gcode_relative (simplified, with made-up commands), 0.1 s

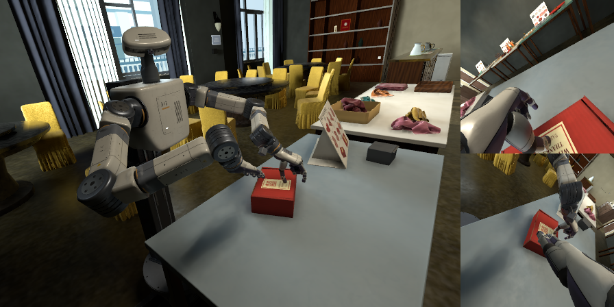R 520 -229 191, -1 -8 -100, 6 99 -8, 30, tips 56 104 74, 27 143 97, 5 154 102, -17 145 98, -40 123 85. L 644 44 106, 14 2 -99, -98 -13 -14, 38, tips 15 -11 124, 15 -83 125, 6 -43 74, -10 -40 66, -22 -39 59. Base. Camera 787 -787 597, -41 82 -40, 91 42 -8

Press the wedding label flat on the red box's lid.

T1 G91 G1 X0.0 Y0.0 Z0.0 A0.0 B0.0 C0.0 S29.6
T2 G91 G1 X0.2 Y-0.1 Z-4.2 A0.0 B0.0 C0.0 S37.3
